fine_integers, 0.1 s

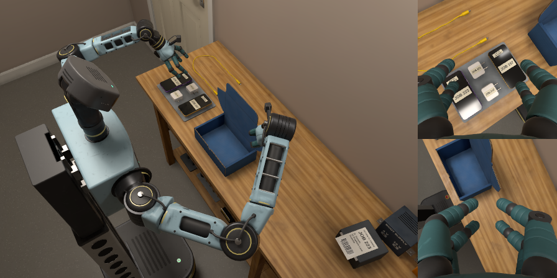R 505 -206 310, 19 43 -88, 91 -42 0, 23, tips 19 -20 131, 19 20 131, -19 20 131, -19 -20 131. L 504 354 191, 47 -34 -81, -53 -85 5, 88, tips 19 52 131, 19 -52 131, -19 -52 131, -19 52 131. Base. Camera 26 -693 1252, 28 50 -82, 85 -53 -3
50512,-20588,30967,-23671,-15201,-5930,2338,1858,-1964,13079,1857,1993,13061,-1857,1994,13061,-1857,-1990,13063,50424,35421,19073,27025,-7567,8431,8801,1857,5225,13104,1857,-5196,13142,-1857,-5195,13142,-1857,5193,13143,0,0,0

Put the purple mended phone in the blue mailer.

50512,-20585,30970,-23671,-15199,-5930,2611,1858,-2135,13127,1857,2158,13144,-1857,2159,13143,-1857,-2154,13145,50337,39252,16264,28506,-5220,7801,8859,1857,5246,13100,1857,-5233,13136,-1857,-5233,13136,-1857,5232,13136,-2,-3,1
